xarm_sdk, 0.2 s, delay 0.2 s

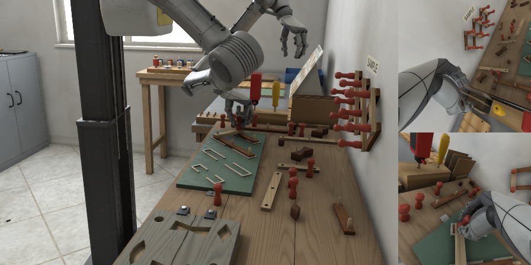R 374 14 888, 2 9 -100, 97 25 4, 9, tips 17 39 133, 26 62 134, 6 66 135, -11 47 60. L 564 247 1108, 0 0 -100, -70 71 0, 45, tips 14 -20 134, 26 -82 135, 7 -81 136, -11 -44 71. Camera 413 -1218 1275, -14 94 -33, 99 14 0
right.set_servo_cartesian([374.2, 14.2, 887.9, 177.6, -5.0, 105.0])
right.set_gripper_position(70)
right.move_thumb(16.7, 39.1, 133.5)
right.move_index(26.3, 62.1, 134.3)
right.move_middle(5.9, 65.7, 135.3)
right.move_ring(-10.8, 47.0, 60.2)
left.set_servo_cartesian([563.7, 247.1, 1107.9, -179.9, 0.0, -135.3])
left.set_gripper_position(372)
left.move_thumb(13.5, -19.9, 134.2)
left.move_index(25.5, -81.8, 135.4)
left.move_middle(7.0, -81.3, 135.8)
left.move_ring(-10.6, -43.7, 71.0)

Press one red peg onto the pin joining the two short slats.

right.set_servo_cartesian([375.0, 14.4, 896.4, 177.7, -4.9, 105.0])
right.set_gripper_position(351)
right.move_thumb(14.0, 20.7, 133.5)
right.move_index(25.3, 82.4, 134.5)
right.move_middle(6.9, 81.8, 135.1)
right.move_ring(-10.7, 45.4, 67.2)
left.set_servo_cartesian([563.7, 247.0, 1107.7, -179.9, 0.0, -135.3])
left.move_thumb(13.4, -20.0, 134.2)
left.move_index(25.3, -81.8, 135.4)
left.move_ring(-10.6, -43.8, 71.0)
